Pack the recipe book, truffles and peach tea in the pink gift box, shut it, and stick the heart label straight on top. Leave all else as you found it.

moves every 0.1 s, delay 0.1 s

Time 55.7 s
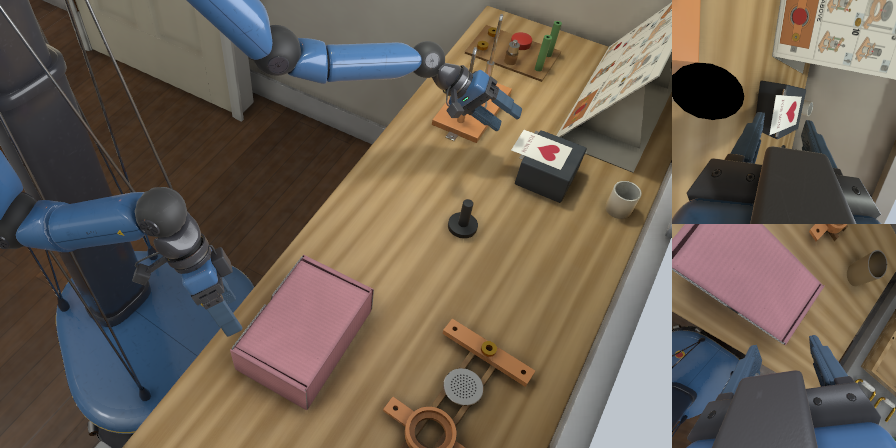C552 R455752393536590477519468407070e363728428 L598760524582554480548417470055e472713524

R478497481506516496500
R477497481506516496500
R476496481506516496500
R476497481505517497500
R477497481505517497500
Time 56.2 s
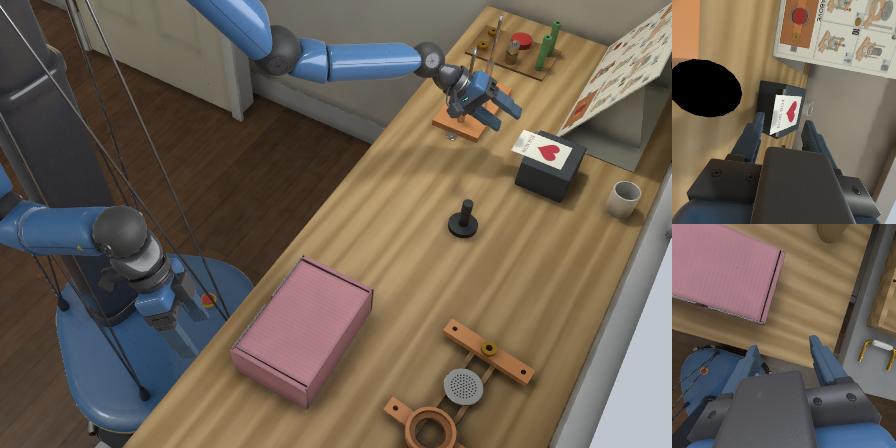C552 R442750382536590476486479403070e357728431 L598760524582554480548417470055e472713524

R477496481506516496500
R477496482506516496500
R476496482506516497500
R477495481506516496500
R478495482505515496500
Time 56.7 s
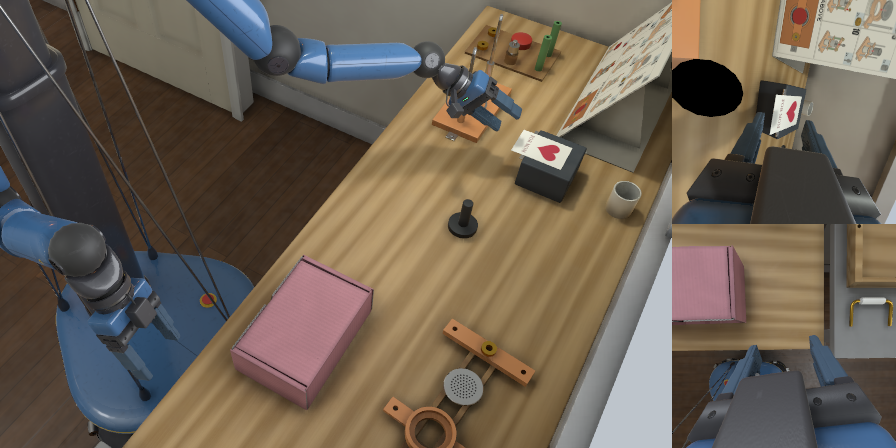C552 R431748373535591476459492409070e354728433 L598760524582554480548417470055e472713524

R480495484504514497500
R485496488504511498500
R491497492502507499500
hold
R499500499
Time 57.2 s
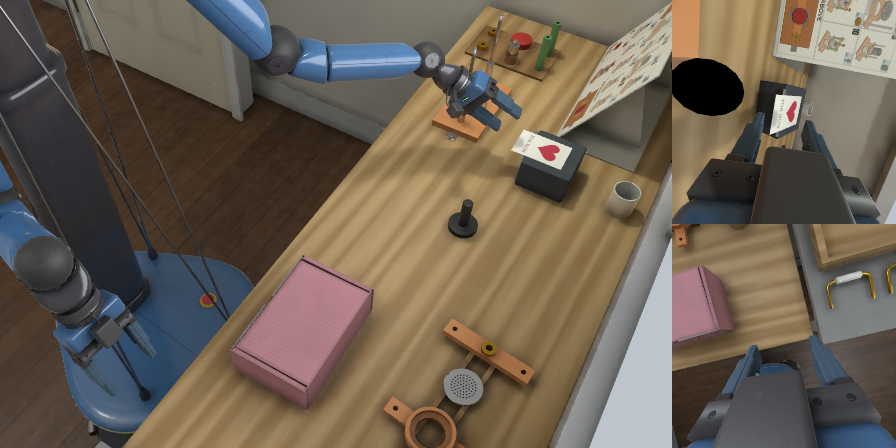C552 R422746366534590475441500419070e355728435 L598760524582554480548417470055e472713524

R499500500500500500500
hold
L500500499
L502504498
L505509496
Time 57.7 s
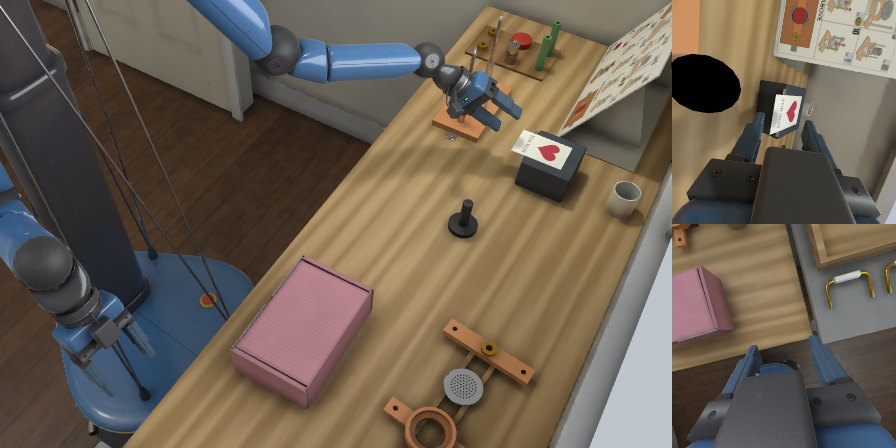C552 R422746366534590475441500419070e355728435 L598760524582554480548417470055e472713524

L510513493500499499500
L513515491
L513511491
L513505492
L512501493
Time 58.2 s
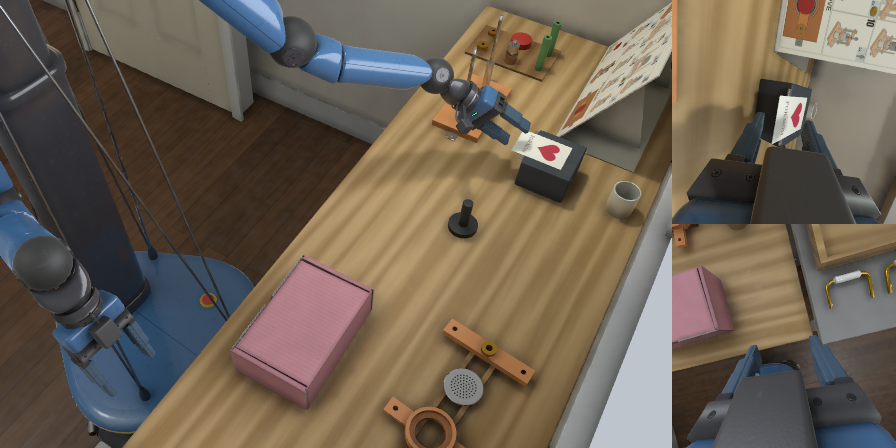C552 R422746366534591475441500419070e355728435 L604767520582553480547417471055e480708523

L509499494
L505499497
L501500499
hold
L500499500500500500460
L500499500500500500460
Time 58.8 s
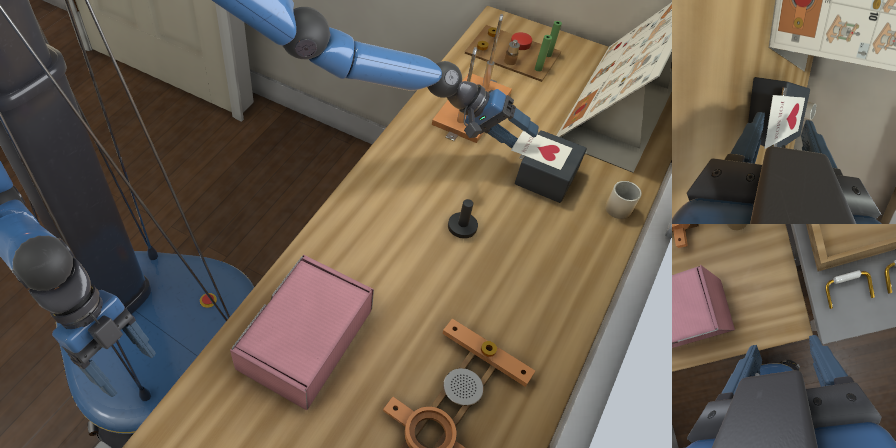C552 R422746366534591475441500419070e355728435 L607767518582553480547417471055e487702522

L500500500500500500460
hold
L500499500500500500460
L500499500500500500464
hold
hold
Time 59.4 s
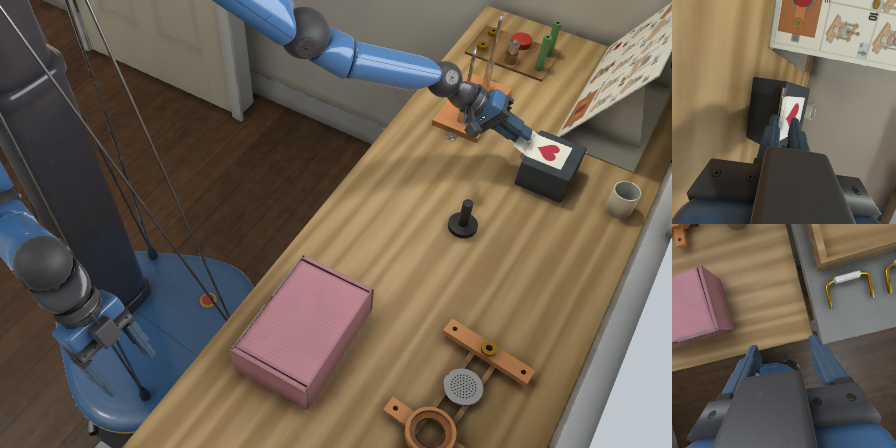C552 R422746366534591475441500419070e355728435 L608767517582554480547417471015e487702522

hold
hold
L500499500
L500494500
L500488500
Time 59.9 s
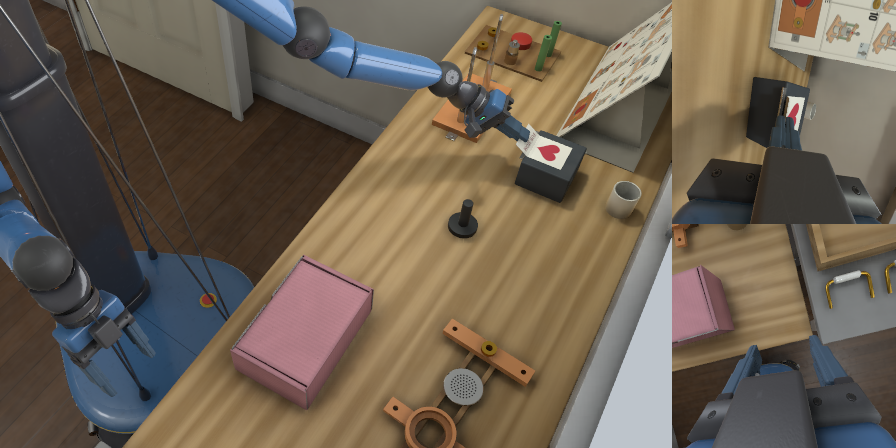C552 R422746366534591475441500419070e355728435 L608767517582554480547417471000e487702522

L499484500
L498481501
L499475501
L499473500
L498477497
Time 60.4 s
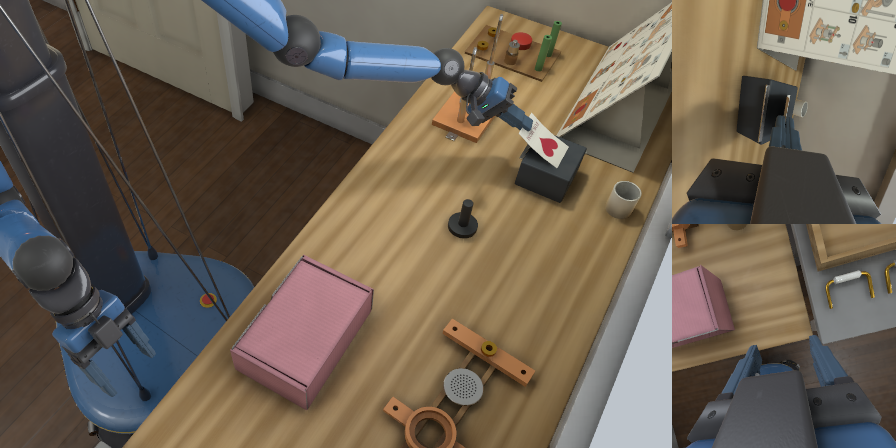C552 R422746366534591475441500419070e355728435 L607757518582554480547417471000e482707522

L493484492
L484488482499500499500
L474490473499500498500
L467490467499500498500
L464491464499500498500
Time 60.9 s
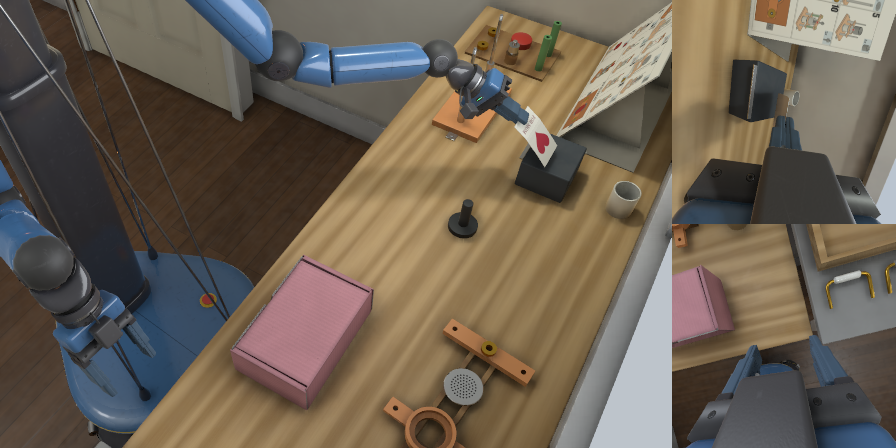C552 R422746366534591475441500419070e355728435 L600748510583553480546416472000e472714519

L463492463499500498500
L463493464499500498500
L463495464499501498500
L463495464499501498500
L463495464499500498500
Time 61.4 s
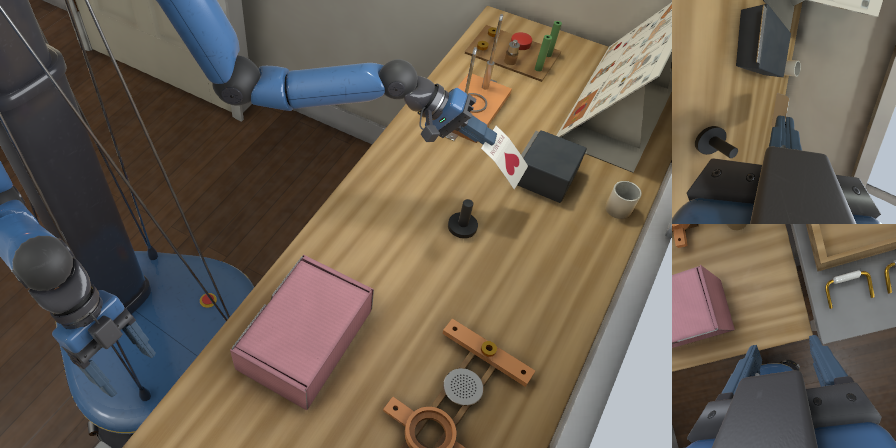C552 R422746366534591475441500419070e355728435 L577744488585549479543414473000e447725512

L463495464499500498500
L463496464
L462497465499500499500
L462498465498500499500
L462498465499501499500
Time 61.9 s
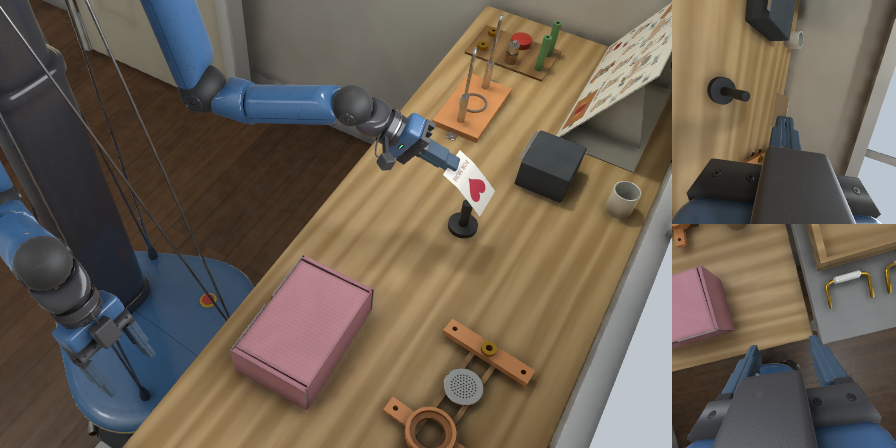C552 R422746366534591475441500419070e355728435 L556741469586546479541412475000e432728512

L461498465499501499500
L461499466499500499500
L461500466499500499500
L461501466499500499500
L461501466
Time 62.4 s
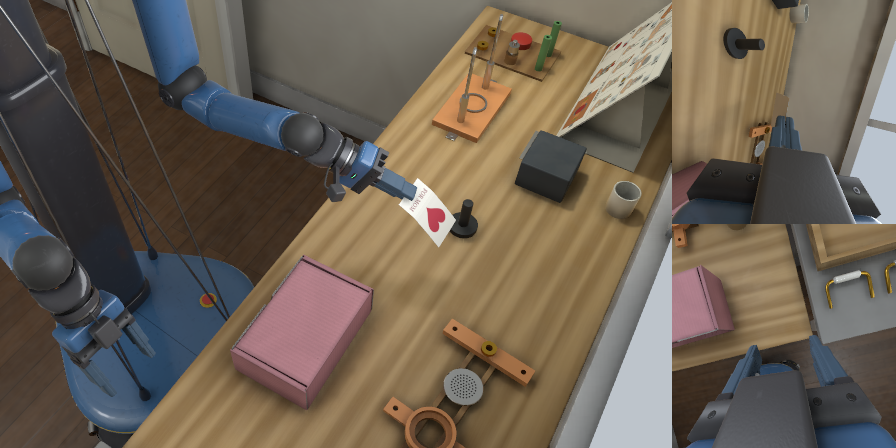C552 R422746366534591475441500419070e355728435 L536741451587544478539411476000e425728515

L461503467
L460504467500500499500
L460505467
L461506466499500500500
L461507466
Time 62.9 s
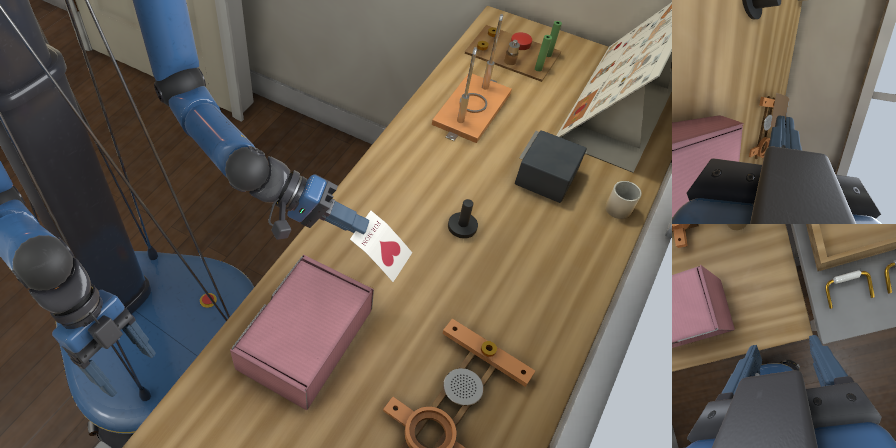C552 R422746366534591475441500419070e355728435 L511743431588542478537410477000e424728514

L461508466
L462509467500500500500
L464509467
L468509470
L477507477
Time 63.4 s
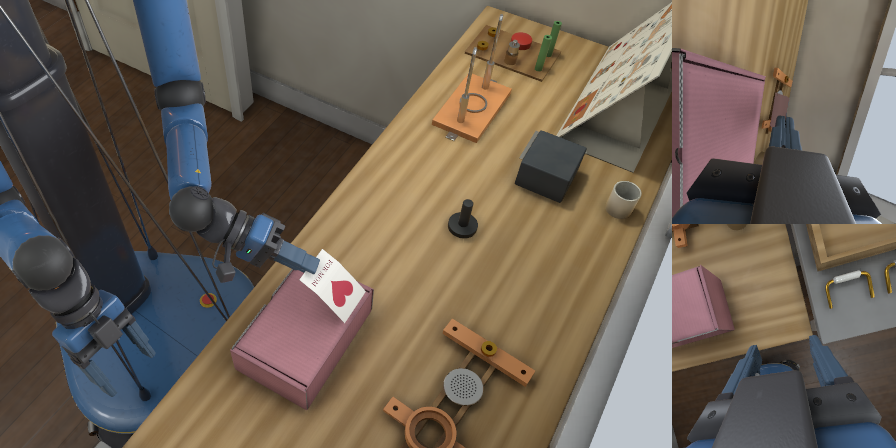C552 R422746366534591475441500419070e355728435 L490747412588542478537410478000e425727503

L486504486
L493502494
L498500498
hold
hold
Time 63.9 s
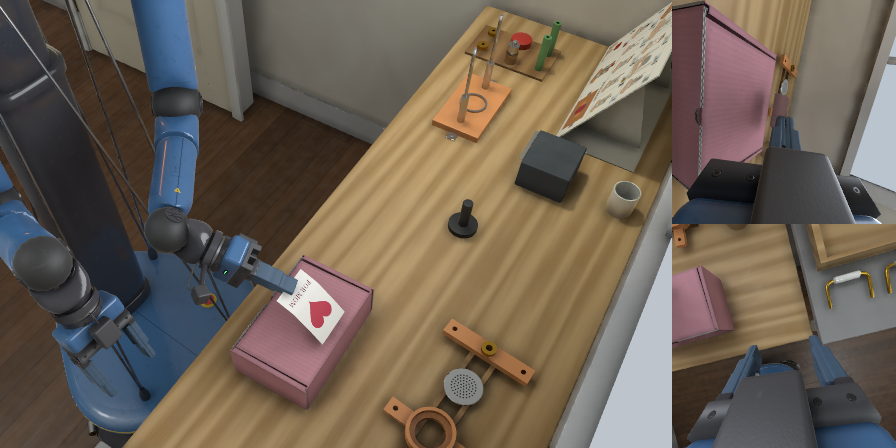C552 R422746366534590475441500419070e355728435 L484749407588542478537410477000e425727500

L500506502
L499512503
L498514504
L496514504
L494515504
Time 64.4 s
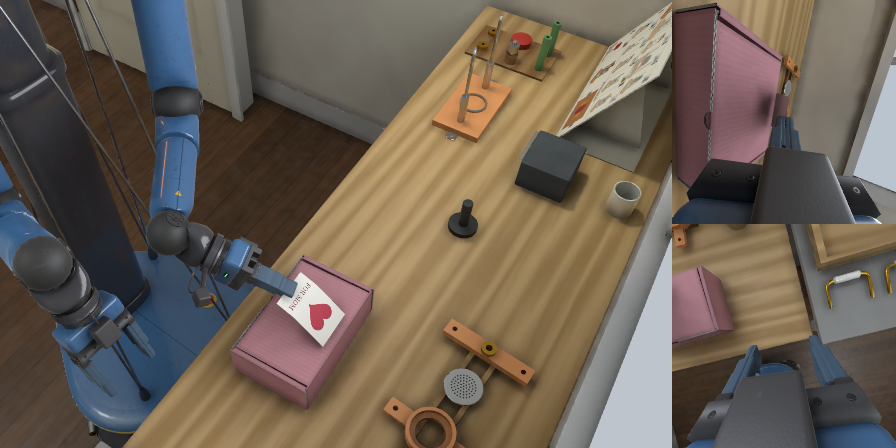C552 R422746366534591475441500419070e355728435 L484753408588542478537410478000e424727501

L492515504
L493516504
L494516504
L496514503
L498511501499500500514
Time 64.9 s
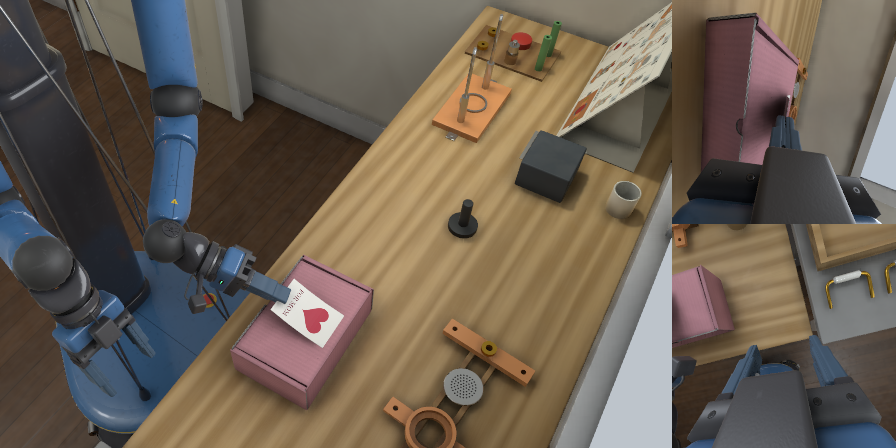C552 R422746366534590475441500419070e355728435 L480763411588542478537410477000e424727503

L499507500
hold
hold
hold
hold
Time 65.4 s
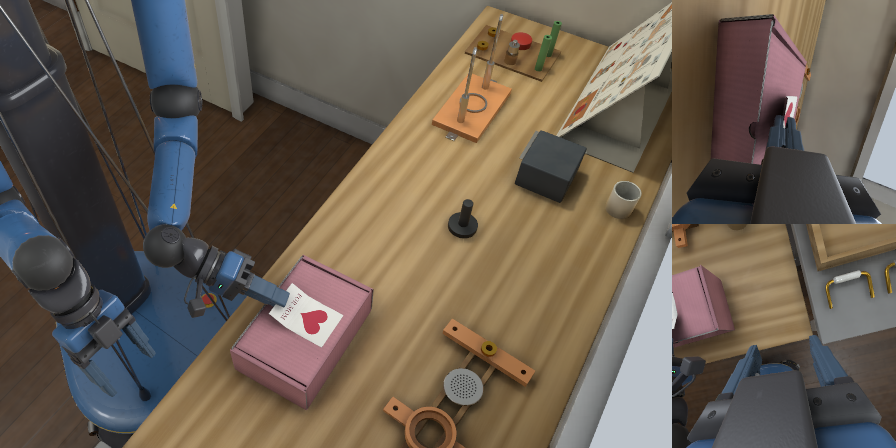C552 R422746366534590475441500419070e355728435 L480765411588542478537410478012e424727502

L499499501
L495497504
L490494506
L489490507501501503500
L491487507502501506500
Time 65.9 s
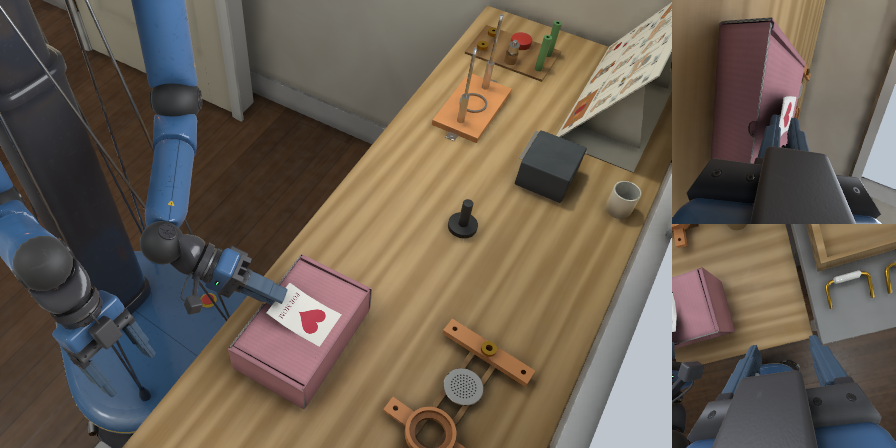C552 R422746366534591475441500419070e355728435 L478764412588542478537410478014e423727504

L499482503503502510500
L508480499504503513500
L516484494505504515500
L522490490505504516500
L524496487505503516500
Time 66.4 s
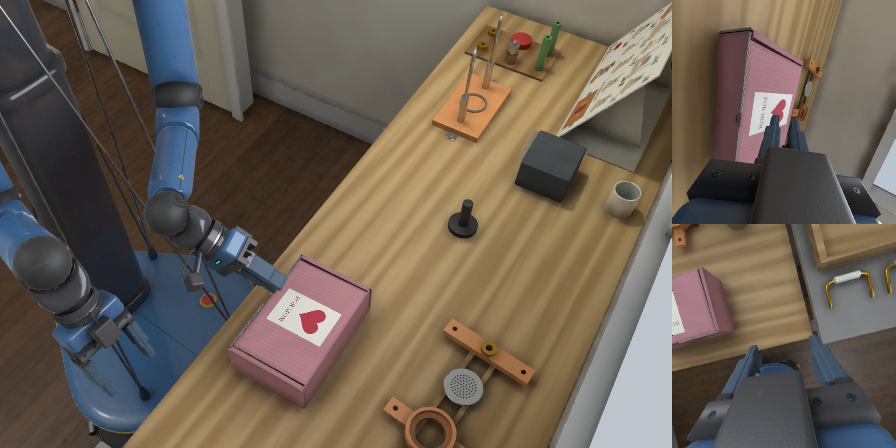C552 R422746366534590475441500419070e355728435 L479755413576561477554421470014e424728505

L524503485505503516500
L524508484504504516500
L523512485504504517500
L521515485504504517500
L519517485504504516500
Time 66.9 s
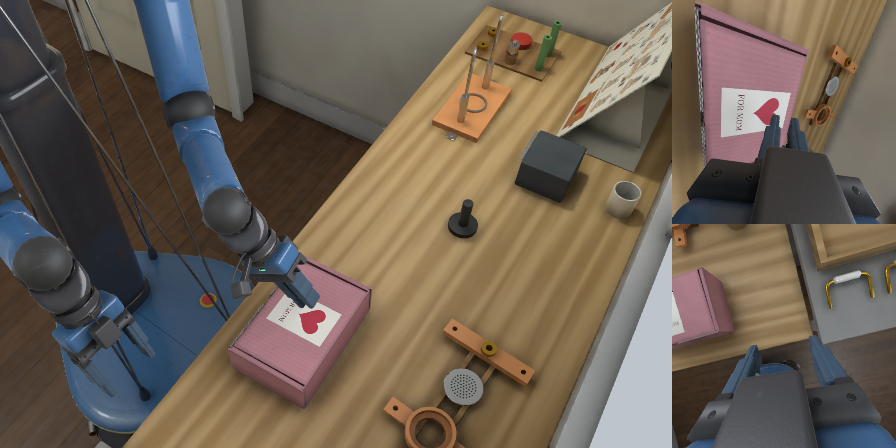C552 R422746366534590475441500419070e355728435 L493758403549585479574447458014e436722487

L514518488504503514500
L510516491503503511500
L505514496502502506500
L501511499
L499506500
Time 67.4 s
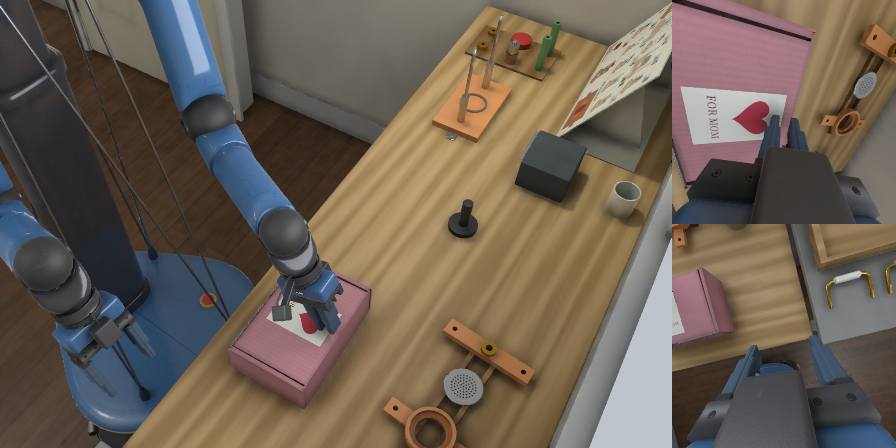C552 R422746366534591475441500419070e355728435 L499768398530594483581466452014e444717479

L499501500499500500500
L499496501
L496492502
L486493508
L476498515
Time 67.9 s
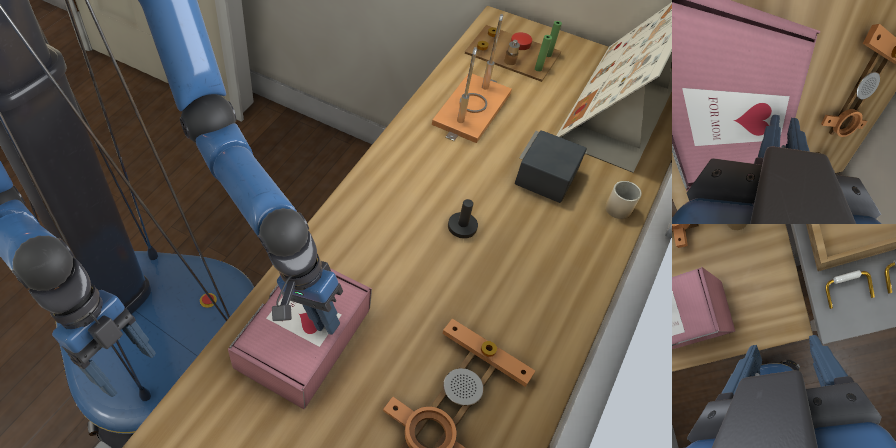C552 R422746366534591475441500419070e355728435 L498766399530594482581465452014e442719481

R500499501 L481502512
L491505505
L498507501
L500507500
hold
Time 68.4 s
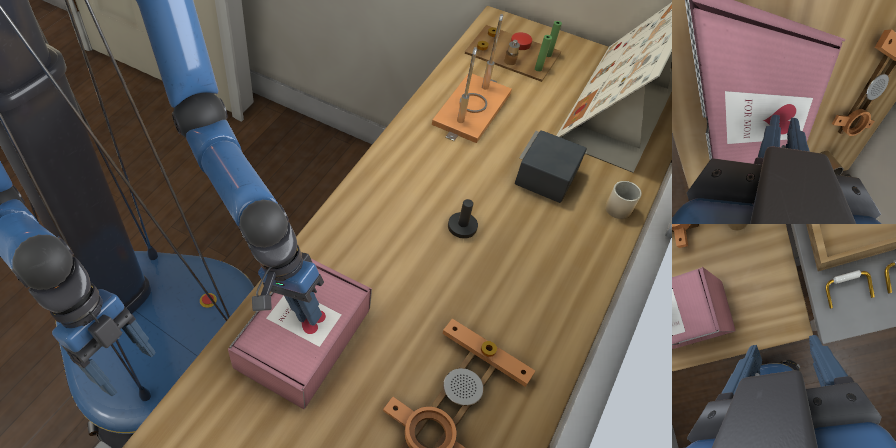C552 R422746366534590475441500419070e355728435 L491768403530594482581465452014e438721485

L500500500
L499496500
L496492502
L485493509
L475498515
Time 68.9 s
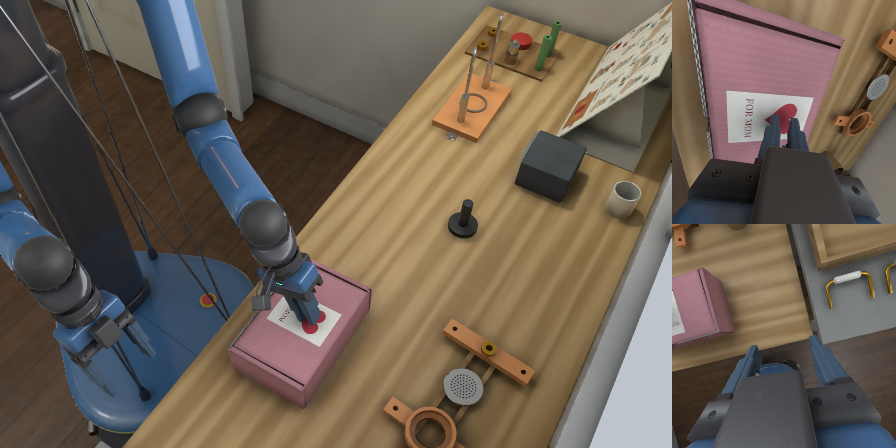C552 R422746366534591475441500419070e355728435 L490767404530594482581465452014e438722485

L480503512
L491505506
L497506501
L500506499
hold
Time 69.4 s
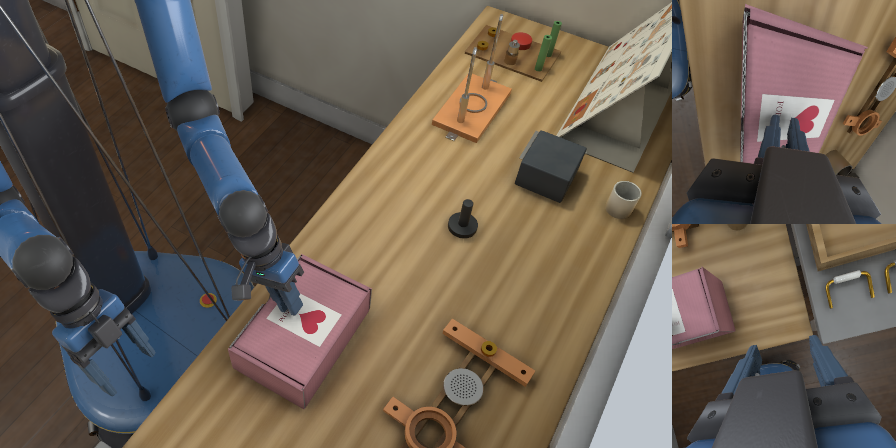C552 R422746366534590475441500419070e355728435 L482768408530594482581465452014e434724492

L500500501500500500540
L500493501500500500540
L500485501500500500540
L499478504499500498540
L497473509498500497540
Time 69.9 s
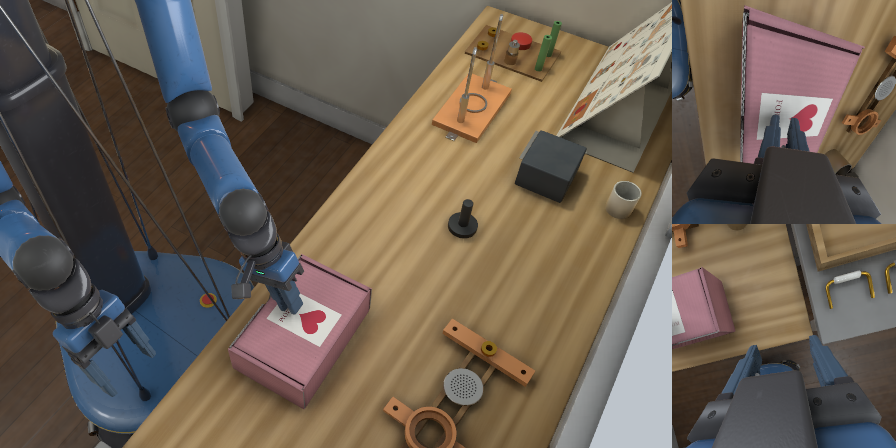C552 R422746366534591475441500419070e355728435 L483766409530594482581465452014e434724491

L494471519497500497540
L492471527497500496529
L490471533497500495500
L490472534497500495500
L492479526498499496500
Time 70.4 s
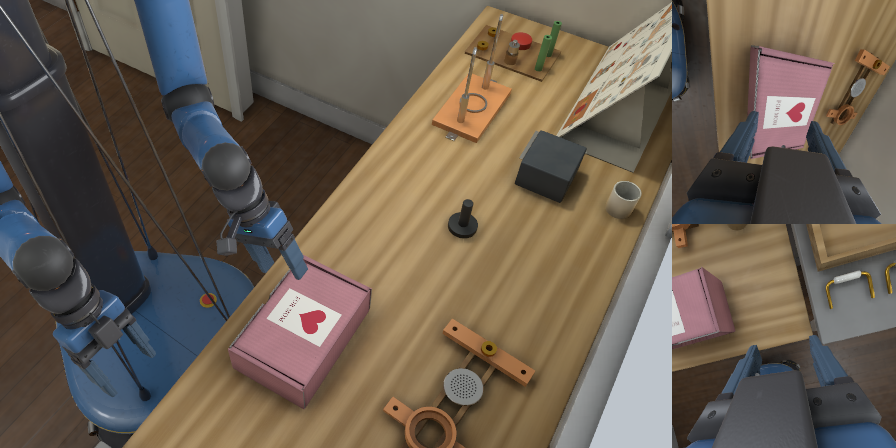C552 R422746366534591475441500419070e355728435 L478748422537590476577456454071e428728505

L495487516499499498500
L498494507
hold
hold
hold
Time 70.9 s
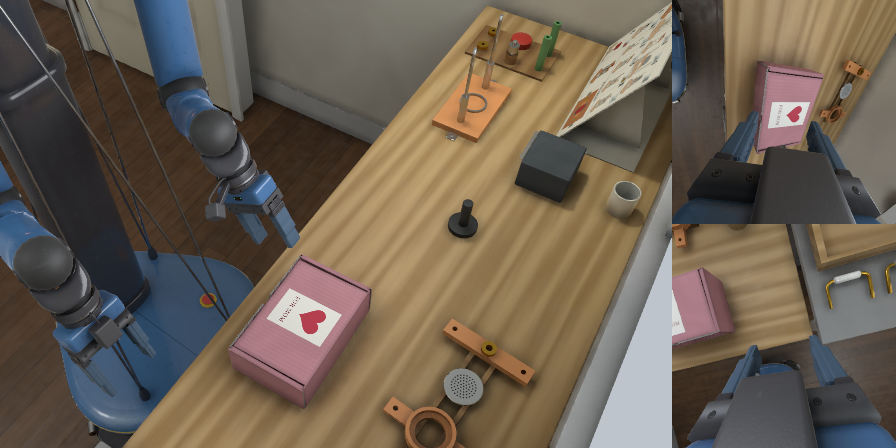C552 R422746366534591475441500419070e355728435 L477743428540588475576453456071e426728509

L500499500
hold
hold
hold
hold
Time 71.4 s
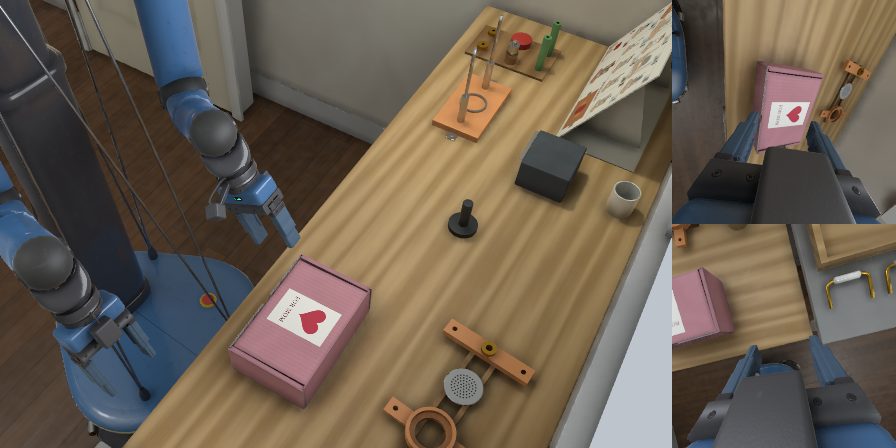C552 R422746366534590475441500419070e355728435 L477743428540588475576453456071e426728509

hold
hold
hold
hold
hold
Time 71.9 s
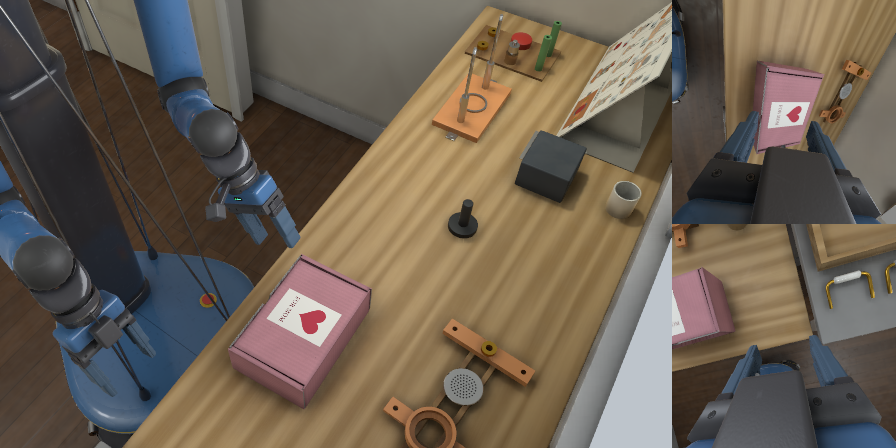C552 R422746366534590475441500419070e355728435 L477743428540588475576453456071e426728509

done
